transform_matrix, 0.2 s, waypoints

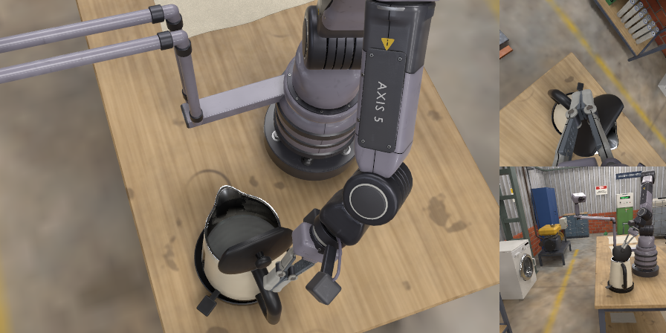R 313 -208 1217, 15 -57 -81, -43 -77 47, 0. Camera 421 -281 1900, -36 12 -93, 32 95 0
matrix: 0.890 -0.431 0.146 0.313 -0.281 -0.772 -0.570 -0.208 0.359 0.467 -0.808 1.217; gripper: 0.000

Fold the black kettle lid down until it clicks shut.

matrix: 0.932 -0.336 0.135 0.313 -0.204 -0.796 -0.570 -0.199 0.299 0.504 -0.810 1.194
